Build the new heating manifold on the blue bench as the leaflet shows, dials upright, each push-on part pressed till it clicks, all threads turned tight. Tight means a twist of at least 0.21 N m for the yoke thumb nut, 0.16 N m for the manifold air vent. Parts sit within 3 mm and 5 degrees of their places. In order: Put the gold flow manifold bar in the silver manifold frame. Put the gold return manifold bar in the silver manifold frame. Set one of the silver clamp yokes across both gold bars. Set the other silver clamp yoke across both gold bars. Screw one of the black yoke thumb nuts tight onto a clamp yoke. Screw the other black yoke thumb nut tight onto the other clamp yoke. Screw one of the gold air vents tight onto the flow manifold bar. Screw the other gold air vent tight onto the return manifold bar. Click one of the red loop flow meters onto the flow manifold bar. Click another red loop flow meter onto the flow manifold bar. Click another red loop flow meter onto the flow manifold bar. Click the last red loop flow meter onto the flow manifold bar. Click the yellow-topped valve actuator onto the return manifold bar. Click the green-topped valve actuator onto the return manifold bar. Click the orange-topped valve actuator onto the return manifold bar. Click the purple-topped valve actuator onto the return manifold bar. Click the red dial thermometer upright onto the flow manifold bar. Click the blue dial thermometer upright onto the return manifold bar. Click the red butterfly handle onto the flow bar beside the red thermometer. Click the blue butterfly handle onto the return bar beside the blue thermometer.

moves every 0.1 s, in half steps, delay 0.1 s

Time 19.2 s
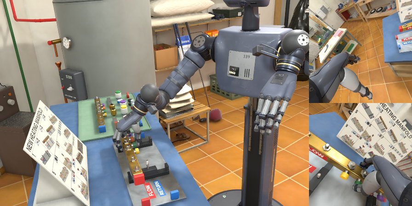C522 R465648498500600500404500471047t515516624i523578625m506578625r490543556l478542551e497633578 L573596433500600500569500572096t515512623i521394624m504394625r487393622l472396602e664581447

R503514501
hold
hold
hold
hold
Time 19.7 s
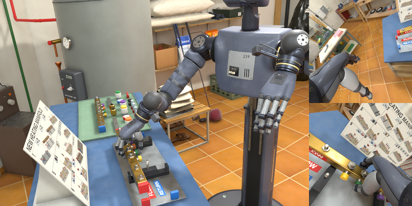C522 R466653496500600500404500471047t514516624i523578625m506578625r490543556l478542551e499635578 L573596433500600500569500572096t515512623i521394624m504394625r487393622l472396602e664581447

hold
R502488503
hold
R504488502
hold
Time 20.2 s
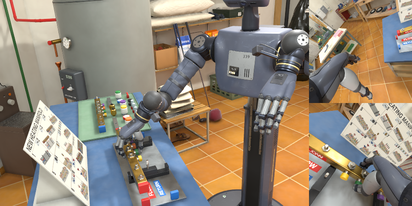C522 R466653496500600500404500471047t514516624i523578625m506578625r490543556l478542551e499635578 L573596433500600500569500572096t515512623i521394624m504394625r487393622l472396602e664581447

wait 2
R503496501
R502502499501500502500
R502506499
R502504499
R503506501t506549480
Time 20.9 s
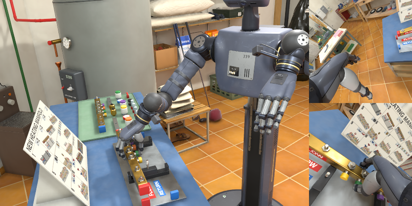C522 R466655495500600501404500471047t514516624i523578625m506578625r490543556l478542551e500635578 L573596433500600500569500572096t515512623i521394624m504394625r487393622l472396602e664581447

R503508501
R501508502
R501504502
R502502503
R504500502
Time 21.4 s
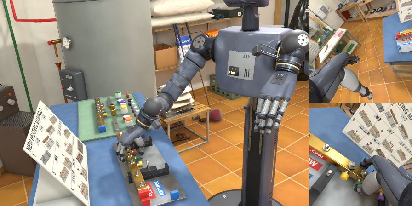C522 R466659495500600501404500471047t515516624i523578625m506578625r490543556l478542551e501637579 L573596433500600500569500572096t515512623i521394624m504394625r487393622l472396602e664581447

hold
R503494501
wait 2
R503502501t502527494i499486498m500486496
Rt500499500i500499500m500499500
Rt500499500i500501500m500501500
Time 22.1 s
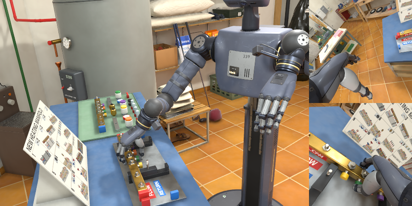C522 R466660495499600500404499471048t515515624i523578625m506578625r490543556l478542551e501637579 L573596433500600500569500572096t515512623i521394624m504394625r487393622l472396602e664581447

Rt500497500i500502500m500502500
Rt500497500i500503500m500503500
Rt500491499i500507500m500507500r500499502l500499501
R501500502i500510500m500509500r500497503l501497503
Rt500496500i500506500m500505500r500498506l501498505
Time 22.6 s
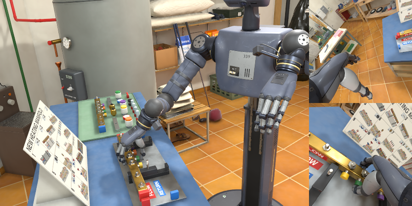C522 R467660495499600500404499471058t515510624i523583626m506583626r490543556l478541551e501637579 L573596434500600500569500572096t515512623i521394624m504394625r487393622l472396602e664581447

Ri500500499m500500499r500499504
Rt500502501i500497500m500498500r500500503
Rr500500502l500500502
Rr500500502
R498488501r500500502l500500502
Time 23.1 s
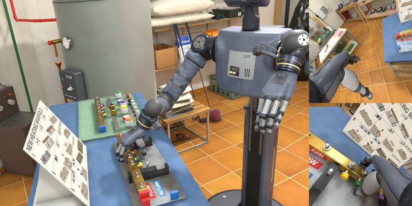C522 R467660495499600500404499471065t515507625i523587626m506587626r490540563l478539557e501637579 L573596434500600500569500572096t515512623i521394624m504394625r487393622l472396602e664581447

R498466501r500500502
R495444512r500500502l501500502
R489428532r500500502
R476432558e467480531
R466452580502502499500e467486559
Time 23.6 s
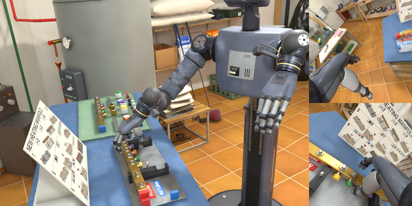C522 R465647500499600500404499471065t515507625i523587626m506587626r490540566l479539559e498635579 L573596433500600500569500572096t515512623i521394624m504394625r487393622l472396602e664581447

R461474595
R460490601
R458500602
R457504600
R459506599500502500500
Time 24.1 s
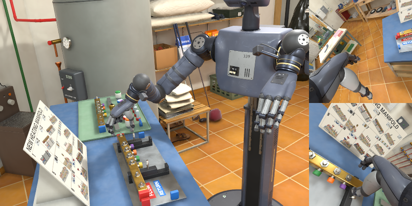C522 R454643526499600501404500472065t515507625i523587626m506587626r490540566l479539559e492633600 L573596434500600500570500572096t515512623i521394624m504394625r487393622l472396602e664581447

R460506601
R458506602
R457506600
R459506599
R460506601500502500500
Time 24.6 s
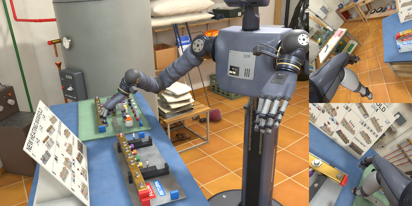C522 R443645553499600501404500473065t515507625i523587626m506587626r490540566l479539559e494630626 L573596434500600500569500572096t515512623i521394624m504394625r487393622l472396602e664581447

R460506601e522468585
R459508599
R457506600
R459506599
R460506601500502500500
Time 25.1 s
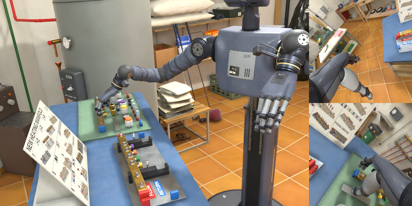C522 R430646583500600500404500474065t515507625i523587626m506587626r490540566l479539559e503622650 L573596434500600500569500572096t515512623i521394624m504394625r487393622l472396602e664581447

R458508602
R458508602
R459508599
R460508598502502499500
R461508595
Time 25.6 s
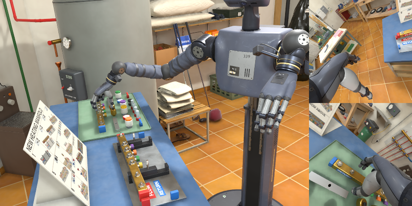C522 R420648608500600500403500474065t515507625i523587626m506587626r490540566l479539559e509621656 L573596434500600500569500572096t515512623i521394624m504394625r487393622l472396602e664581447

R461508591
R465510586
R470514571
R478518550
R489514528
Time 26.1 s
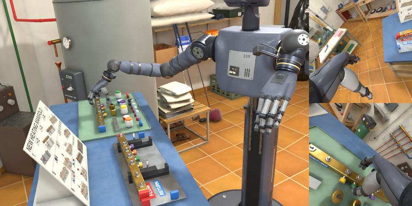C522 R411652630500600500403500475065t515507625i523587626m506587626r490540566l479539559e509619658 L573596434500600500569500572096t515512623i521394624m504394625r487393622l472396602e664581447

R497506511
hold
hold
hold
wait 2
R499502498
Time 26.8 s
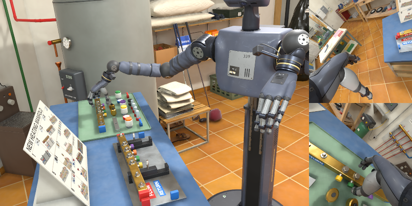C522 R410653633500600500403500475065t515507625i523587626m506587626r490540566l479539559e509619658 L573596434500600500569500572096t515512623i521394624m504394625r487393622l472396602e664581447

R498502497
hold
hold
hold
R500514500m500499500
R500530500t501511500i500495500m500494499r500500499l500500499
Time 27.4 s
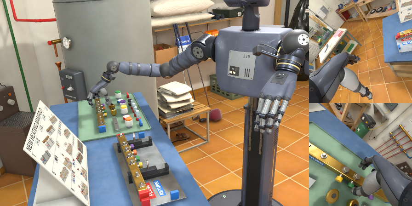C522 R410653632500600500403500475065t515507625i523587626m506587626r490540566l479539559e509619658 L573596434500600500569500572096t515512623i521394624m504394625r487393622l472396602e664581447

R501540502t500501500i500499500m500499500r500499500l500500501
R501542502t501513499i500493500m500493499r500500499l500500499
R503540501t500496499i500501499m500502500r500500501l500500501
R502532499i500502500
R500518500t499493500
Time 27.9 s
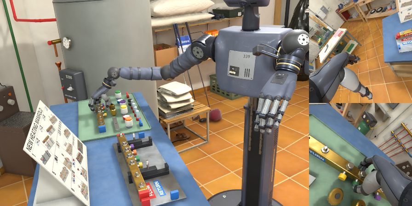C522 R410663632500600500403500475052t516515624i523581625m506581625r490540566l479539559e510623656 L573596434500600500569500572096t515512623i521394624m504394625r487393622l472396602e664581447

hold
Rt500499500
hold
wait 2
Rt500506500i500496500m500495500
hold
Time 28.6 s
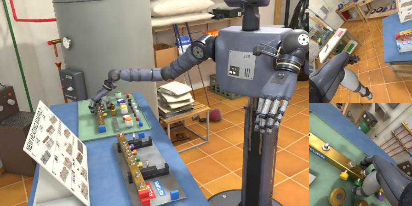C522 R410665632500600500403500475062t515508624i523585626m506585625r490540567l478539560e511624656 L573596434500600500569500572096t515512623i521394624m504394625r487393622l472396602e664581447

R502500499i500496500m500495500
Rt500504500i500495500m500495500
Rt500499500i500495500m500499500
Ri500499500m501500500
Rt501518498i499492499m500492498r500500498l500500498
Rt503538491i499482497m500482495r500500497l501500497
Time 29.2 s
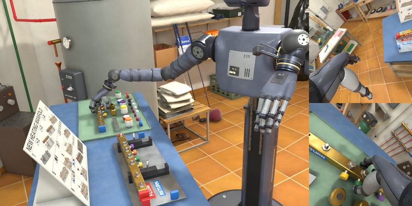C522 R410665632500600500403500475053t515512624i524580626m506580625r490540567l478539560e511624656 L573596434500600500569500572096t515512623i521394624m504394625r487393622l472396602e664581447

Rt505550482i498475494m499475492r500500497
Ri498475494r500500497l501501497
R499488498t505549480i498472493m499473491r500500497
R499468498r500500497l501500498
R504438491r500500497l500500498
